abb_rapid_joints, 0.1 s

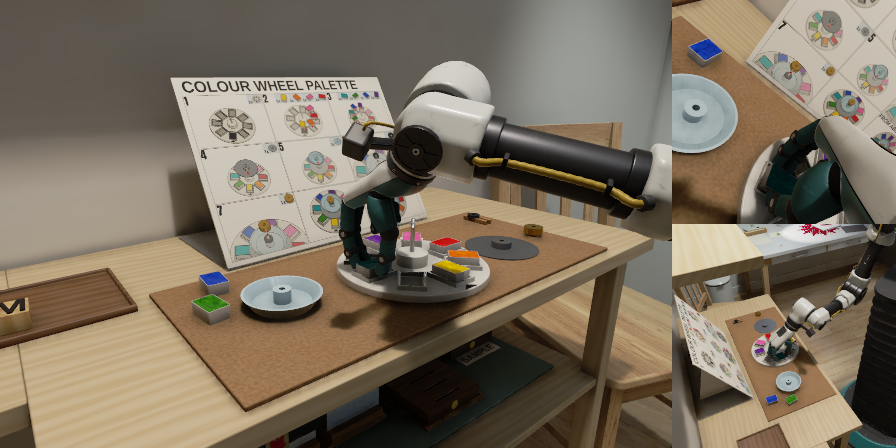R joints 2 14 102 -6 -71 31, 448 -355 38, -1 -3 -100, 89 -46 0, 25, tips 15 26 124, 23 65 126, 6 65 125, -10 43 57, -22 42 52. Torso joints 386. Base. Camera 236 162 256, 43 -86 -29, -89 -45 -1
MoveAbsJ [1.8,14.1,101.8,-5.9,-70.8,31.0], vmax, fine, tool0;
g_MoveTo 24.6;
Set_thumb [14.9,25.6,124.4];
Set_index [23.3,65.0,125.9];
Set_middle [6.1,65.4,125.2];
Set_ring [-9.8,42.5,57.4];
Set_little [-21.7,41.5,52.2];
Set_torso [385.9];
Set_base [0.0,0.0,0.0];

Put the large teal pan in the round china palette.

MoveAbsJ [1.9,14.0,101.6,-5.9,-70.7,30.9], vmax, fine, tool0;
g_MoveTo 9.9;
Set_thumb [14.9,28.1,123.9];
Set_index [23.3,63.5,125.4];
Set_middle [6.0,63.3,124.3];
Set_ring [-10.0,42.2,57.9];
Set_little [-21.6,40.8,53.2];
